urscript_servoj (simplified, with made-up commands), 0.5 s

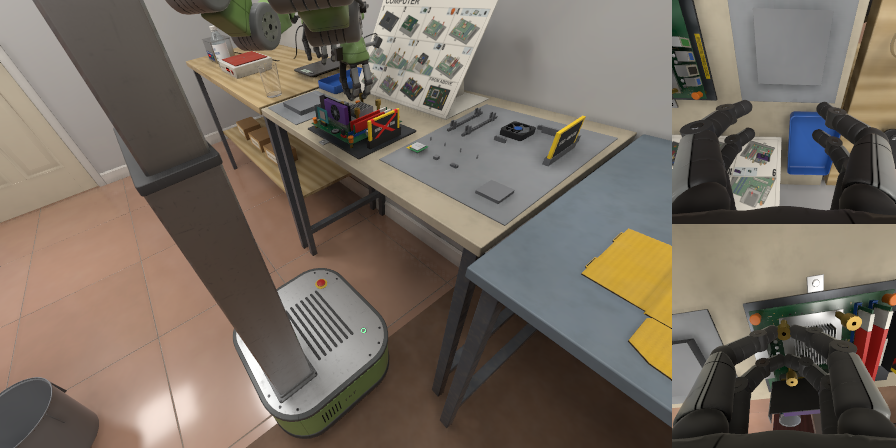R joints -47 16 37 45 139 121 -75, 426 178 872, 0 0 -100, -15 -99 0, 10, tips 19 -13 146, 18 13 146, -18 6 143, -18 -6 143. L joints 27 -1 42 77 105 165 -14, 456 392 943, 0 0 -100, 3 100 0, 72, tips 18 44 147, 18 -44 147, -18 -44 147, -18 44 147. Torso joints 769. Base. Camera -134 -555 1193, 37 65 -66, 80 -58 -13
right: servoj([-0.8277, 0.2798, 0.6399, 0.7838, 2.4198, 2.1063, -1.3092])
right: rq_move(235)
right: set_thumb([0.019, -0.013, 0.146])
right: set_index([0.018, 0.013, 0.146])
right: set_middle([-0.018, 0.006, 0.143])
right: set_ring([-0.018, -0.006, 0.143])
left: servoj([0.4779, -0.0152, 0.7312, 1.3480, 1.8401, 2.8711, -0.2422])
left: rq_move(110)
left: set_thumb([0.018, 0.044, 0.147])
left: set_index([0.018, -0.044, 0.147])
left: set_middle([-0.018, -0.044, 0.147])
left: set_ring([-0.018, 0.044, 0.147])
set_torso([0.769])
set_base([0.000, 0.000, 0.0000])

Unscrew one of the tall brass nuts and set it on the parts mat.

right: servoj([-0.7982, 0.2103, 0.7776, 0.6923, 2.4379, 2.0731, -2.3156])
right: rq_move(255)
right: set_thumb([0.018, -0.009, 0.145])
right: set_index([0.018, 0.007, 0.144])
right: set_middle([-0.018, 0.002, 0.142])
right: set_ring([-0.018, -0.002, 0.142])
left: servoj([0.4788, -0.0139, 0.7291, 1.3486, 1.8414, 2.8698, -0.2419])
left: set_index([0.018, -0.043, 0.147])
left: set_middle([-0.018, -0.043, 0.147])
left: set_ring([-0.018, 0.044, 0.146])
set_base([0.000, 0.000, -0.0001])
